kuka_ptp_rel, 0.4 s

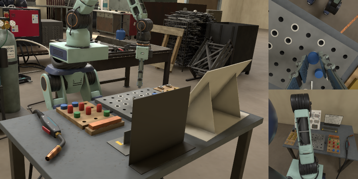R joints -19 30 -1 121 0 30 -27, 418 129 99, 0 -1 -100, -71 71 0, 28. Torso joints 376. Base. Camera 1393 -827 488, -69 65 -31, 67 74 7

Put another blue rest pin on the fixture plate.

PTP_REL {A1 -5.58, A2 6.27, A3 0.32, A4 -5.38, A5 -0.14, A6 -0.92, A7 5.99}
GRIP(0.0)
